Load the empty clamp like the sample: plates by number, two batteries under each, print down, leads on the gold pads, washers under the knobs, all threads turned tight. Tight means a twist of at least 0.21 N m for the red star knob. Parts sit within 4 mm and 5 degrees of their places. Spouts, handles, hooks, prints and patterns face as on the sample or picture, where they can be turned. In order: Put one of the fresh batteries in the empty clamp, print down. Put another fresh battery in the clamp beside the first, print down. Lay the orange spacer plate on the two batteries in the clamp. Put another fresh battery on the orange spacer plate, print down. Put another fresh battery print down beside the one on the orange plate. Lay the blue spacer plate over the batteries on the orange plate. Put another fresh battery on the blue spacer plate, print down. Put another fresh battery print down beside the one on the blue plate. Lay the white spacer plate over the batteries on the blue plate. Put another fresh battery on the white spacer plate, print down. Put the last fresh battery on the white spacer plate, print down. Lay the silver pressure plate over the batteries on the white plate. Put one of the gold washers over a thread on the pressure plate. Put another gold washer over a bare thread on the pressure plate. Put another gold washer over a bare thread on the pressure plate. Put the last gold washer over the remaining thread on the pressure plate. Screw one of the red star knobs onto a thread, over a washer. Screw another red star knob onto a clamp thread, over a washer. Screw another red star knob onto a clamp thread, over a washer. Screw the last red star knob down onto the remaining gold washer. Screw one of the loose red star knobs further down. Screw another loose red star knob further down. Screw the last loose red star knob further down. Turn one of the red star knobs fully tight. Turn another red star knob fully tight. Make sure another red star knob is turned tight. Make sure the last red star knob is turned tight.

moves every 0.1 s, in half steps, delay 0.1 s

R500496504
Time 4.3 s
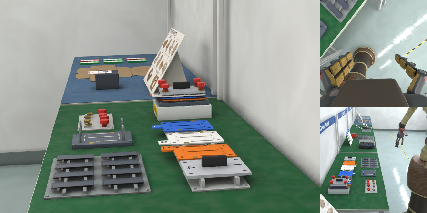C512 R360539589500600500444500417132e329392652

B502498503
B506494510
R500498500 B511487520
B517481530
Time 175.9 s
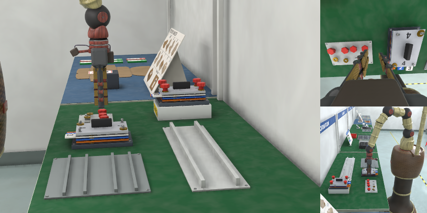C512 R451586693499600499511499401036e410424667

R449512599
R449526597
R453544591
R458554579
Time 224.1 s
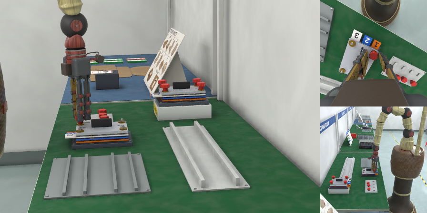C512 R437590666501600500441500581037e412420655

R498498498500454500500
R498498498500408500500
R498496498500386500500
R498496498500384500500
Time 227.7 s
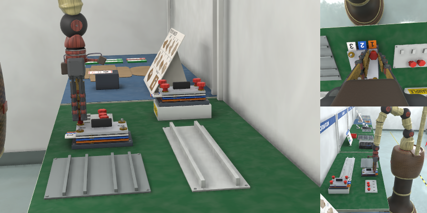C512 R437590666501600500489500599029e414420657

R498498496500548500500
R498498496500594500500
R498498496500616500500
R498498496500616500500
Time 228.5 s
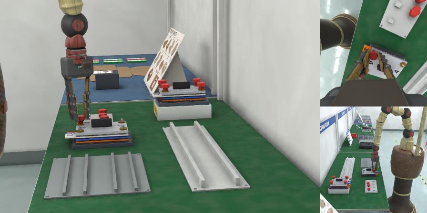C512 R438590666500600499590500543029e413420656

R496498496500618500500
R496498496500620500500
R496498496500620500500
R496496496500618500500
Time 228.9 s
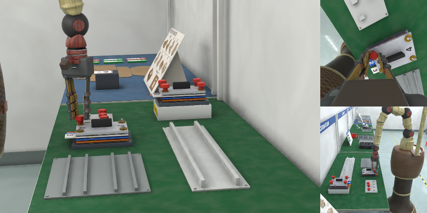C512 R438590666500600499593500462029e412421656

R496496496500618500500
R496496496500618500500
R496496498500618500500
R496496498500618500500
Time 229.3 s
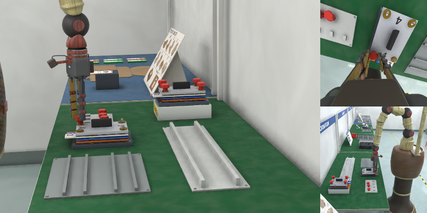C512 R438590666499600500535500406029e412421655

R496496498500618500500
R496496498500618500500
R496496498500618500500
R498496498500616500500
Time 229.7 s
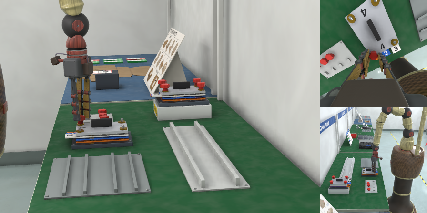C512 R438590666499600500454500411029e412421655

R498496498500616500500
R498496498500616500500
R498496498500616500500
R498496498500616500500
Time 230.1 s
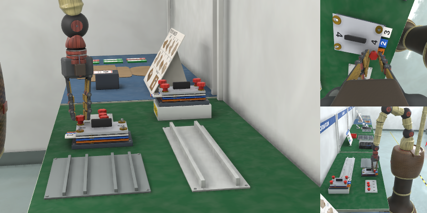C512 R437590666500600501404500473029e413420656

R498496498500616500500
R498496498500616500500
R498496498500618500500
R498496498500610500500
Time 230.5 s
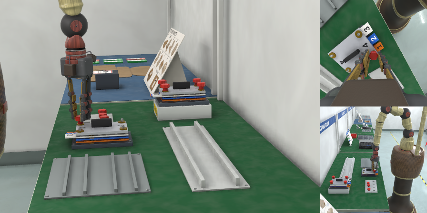C512 R437590666500600501415500553029e415420656

R498496498500570500500
R498496498500528500500
Re471510486
hold
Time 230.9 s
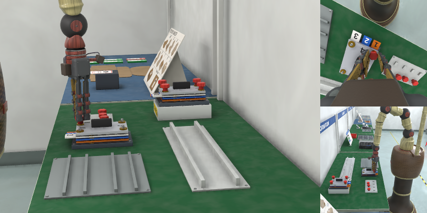C512 R437590666500600500444500583029e416420657

hold
R498496496500500500510
R498496496500500500509
hold
hold
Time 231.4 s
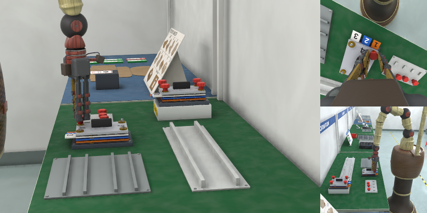C512 R437590666500600500444500583029e415420657

hold
R500496498
hold
hold
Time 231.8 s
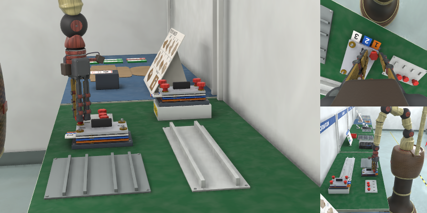C512 R437590666500600500444500583038e415420656

hold
hold
R498492498
R498486498
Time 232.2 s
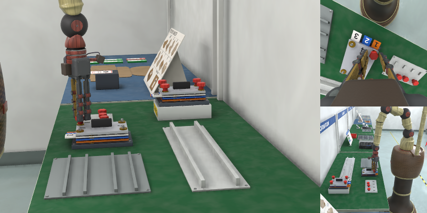C512 R438590666500600500444500583038e415420656

R498478498502496500500
R498474500500490500503
R498480502500468500500
R500488506500444500500
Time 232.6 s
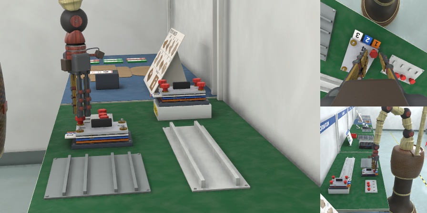C512 R437586666500600500440500580038e413417656

R503494512500422500500
R507496519500408500500
R508498527500402500500
R510498533502402500500
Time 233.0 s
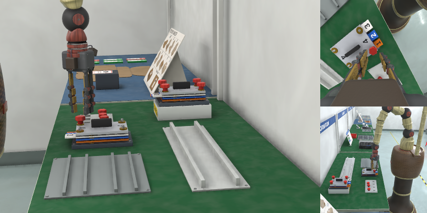C512 R439586669500600500406500534041e412416657

R511496539502402500500
R511496543500400500500
R513498547500400500500
R515498549500400500500
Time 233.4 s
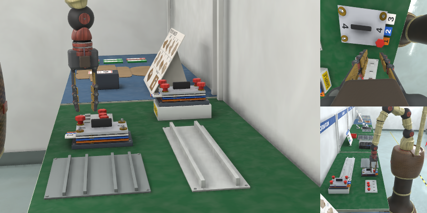C512 R441586678499600500406500465041e411418662

R515496549502402500500
R515496549502402500500
R513498547502402500500
R515496547502400500500
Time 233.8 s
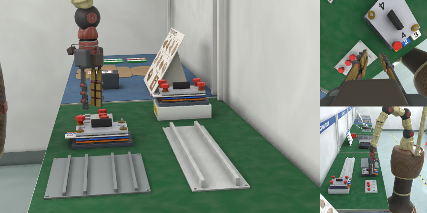C512 R444586689499600500451499413041e411420667

R515496547502400500500
R515496549500400500500
R515496549500400498500
R515496549502400498500
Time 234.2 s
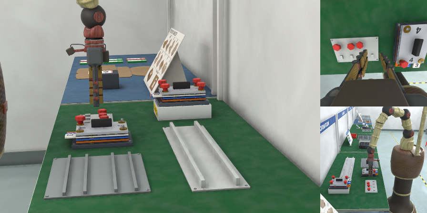C512 R448586699499600499520499402041e411422673

R511498545502402500500
R513498541502402500500
R510508533500402500500
R508518529502402498500
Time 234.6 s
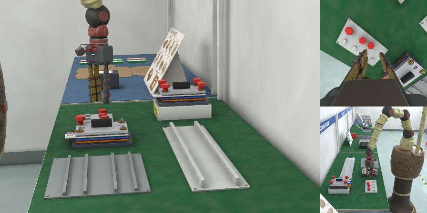C512 R451586708499600499579500439041e411425678

R503538520502404500500
R503548514500412500500
R502540506500434498500
R500520502502458498500
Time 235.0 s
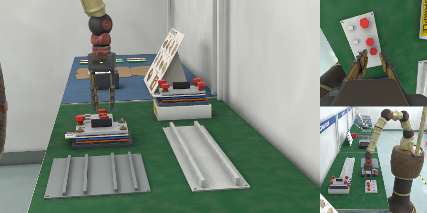C512 R452595713499600498600501499041e413432683

R498504498502480498500
hold
R498496498500500500500
hold
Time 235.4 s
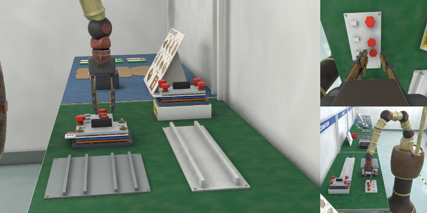C512 R452596713500600499599500512041e414434684

hold
hold
hold
hold
R498506498
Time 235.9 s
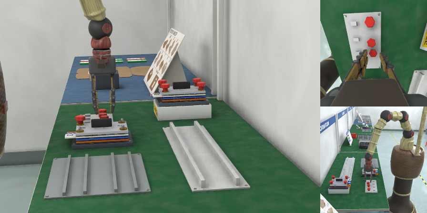C512 R452597713500600499599500512041e414434684

R496516498
R496522498500502500500
R498518500
R498512500
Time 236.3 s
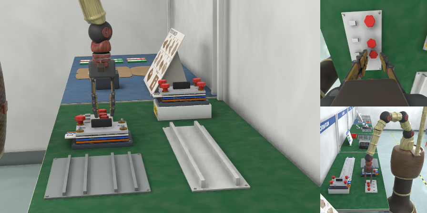C512 R452600713500600499599500511041e415437685

R498506498
hold
hold
R498496498500500500480
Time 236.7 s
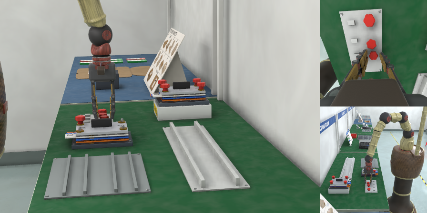C512 R452602713500600499599500511041e416439685

hold
R498496500
hold
hold
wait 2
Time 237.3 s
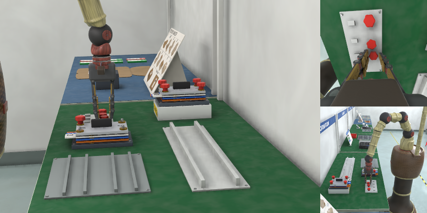C512 R452602713500600499599500511032e416439685

hold
hold
hold
R498488498
R498476498
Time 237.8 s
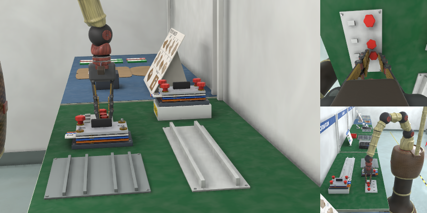C512 R452602713500600499599500511029e416439685

R498450498
R500428494500498500500
R506418478500492500500
R511424459500480500500
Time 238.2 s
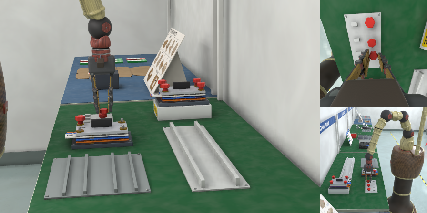C512 R452594713500600499599500511029e413432683

R519448431500464500500
R528470410500450500500
R532490394500438500500
R534496390498432500500
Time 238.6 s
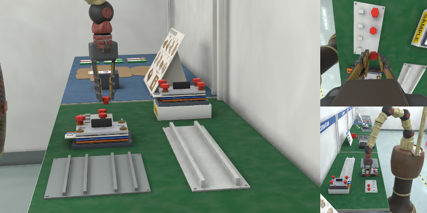C512 R456583701500600500594500534029e412422673

R532498390498428500500
R532496390498426498500
R532496390498426498500
R532498390498428498500
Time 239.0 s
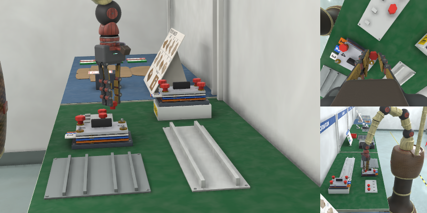C512 R463582679500600500566500575029e418420659

R534498392498432500500
R531500398498440500500
R526506416498454498500
R516514439498468498500
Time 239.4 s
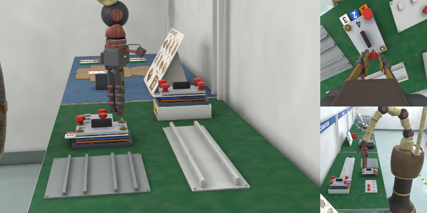C512 R470582657500600501524499597029e422421646

R508516467498482498500
R503514486
R500508498
R498502500500500500500
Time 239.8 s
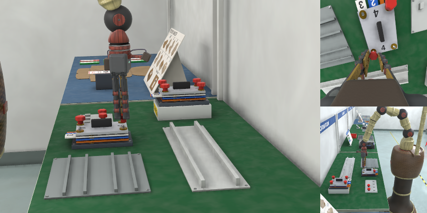C512 R473586648501600500509500600029e425423641

hold
hold
hold
hold
hold
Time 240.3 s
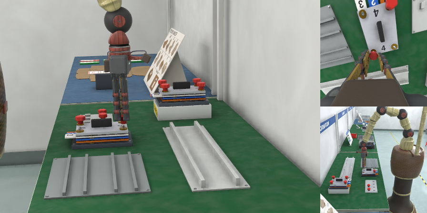C512 R473586649501600500509500600029e425424641

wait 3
R498500498
R496504498
R496506498
R498506498
Re494522498
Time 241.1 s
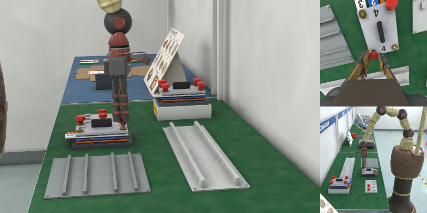C512 R472588649501600500509500600029e426425641

R498502498
hold
hold
hold
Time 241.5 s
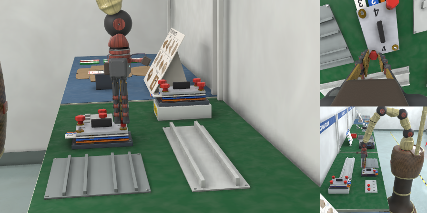C512 R473589649501600500509500600029e425426641

R498500500
R498502500
R498504498
hold
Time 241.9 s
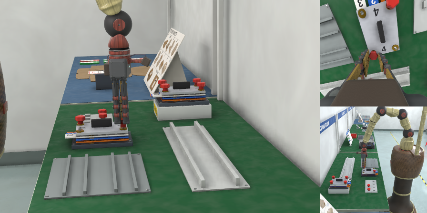C512 R472589649501600500509500600029e425426641

hold
R500502500500546500500
R500502500500592500500
R500502498502616500500
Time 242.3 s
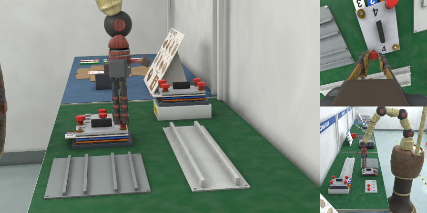C512 R472589649501600500520500598029e426427642

R498502498502616500500
R498502498500618500500
R498502498500618500500
R498502498500618500500
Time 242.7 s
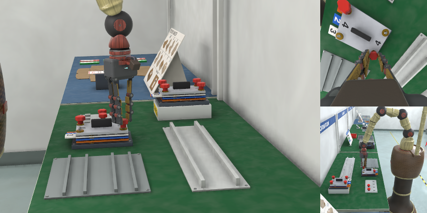C512 R473589649500600499585500553029e426427642

R498502498500618500500
R496502498500618500500
R496502498502618500500
R496502498502618500500
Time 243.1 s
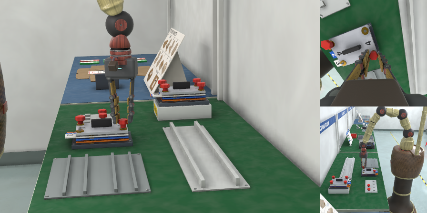C512 R473589649500600499596500473029e426427642

R496502500500618500500
R496502500500618500500
R496502500500618500500
R496502500502618500500
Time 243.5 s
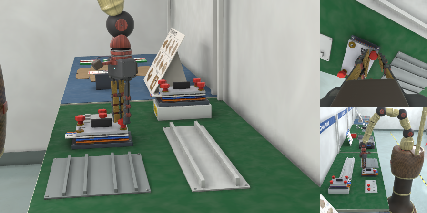C512 R473589648499600499545500411029e426427642

R496500500502618500500
R496500500500618500500
R496500502502620500500
R496500502502620500500
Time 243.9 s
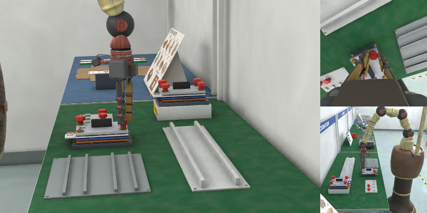C512 R473589648499600500465499406029e426427641

R496500502500618500500
R498500502500618500500
R498500502502618500500
R498500502502618500500
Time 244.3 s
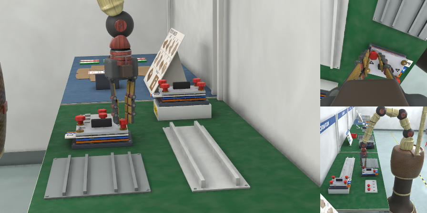C512 R473589648499600500407499463029e426427641

R498500502500618500500
R498500502500618500500
R498500502500618500500
R500500502500618498500
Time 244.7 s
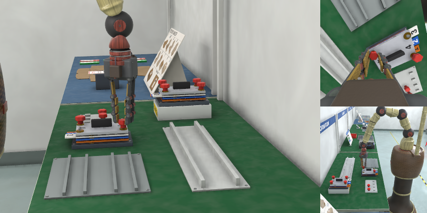C512 R472590648500600500410500543029e426427641

R500500500500610498510
R500498500502570498508
R498498498502526500500
hold
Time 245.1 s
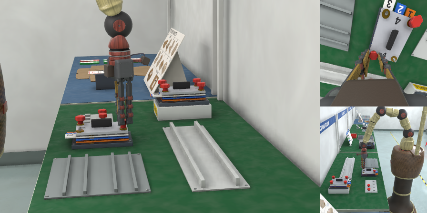C512 R472590648501600500459500591029e426427641

hold
R498496498
hold
hold
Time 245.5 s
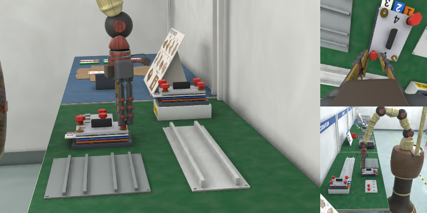C512 R473590649500600501460500592037e426427641

Re490510501
hold
hold
hold
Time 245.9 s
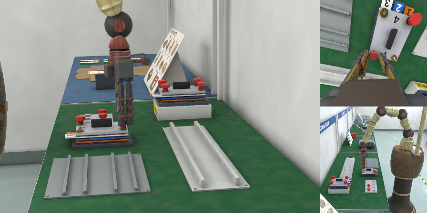C512 R473590648500600501460500592037e425427641

R498496498500454500500
R498496498500408500500
R498496498500386498500
R498498498500384498500
